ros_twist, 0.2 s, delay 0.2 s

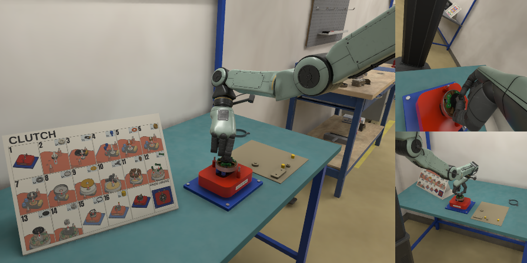R 592 188 118, 0 0 -100, -84 54 0, 6, tips 23 37 128, 25 71 130, 8 52 88, -13 48 79. Base. Camera -148 694 587, 81 -43 -39, -46 -89 3

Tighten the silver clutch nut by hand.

twist: {linear: {x: 0.006, y: -0.002, z: -0.002}, angular: {x: 0.00, y: 0.01, z: -1.22}}
gripper: {position: 0.000}
thumb: {thumb_x: 0.000, thumb_y: -0.011, thumb_z: 0.005}
index: {index_x: -0.005, index_y: 0.013, index_z: 0.008}
middle: {middle_x: 0.000, middle_y: 0.000, middle_z: -0.014}
ring: {ring_x: 0.000, ring_y: 0.000, ring_z: -0.013}
cmd_vel: {linear: {x: 0.000, y: 0.000}, angular: {z: 0.00}}
